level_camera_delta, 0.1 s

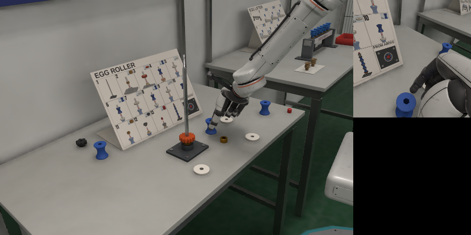R 115 565 1101, -42 90 11, 26 0 97, 36, tips 21 27 176, 21 106 178, 9 62 106, -14 57 94, -31 56 85. Base. Camera 617, -2 44 90, 100 5 0

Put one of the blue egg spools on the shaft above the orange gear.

R494515503500499500484t500512500i500487500m500500500r500501500l500500500 B500500500
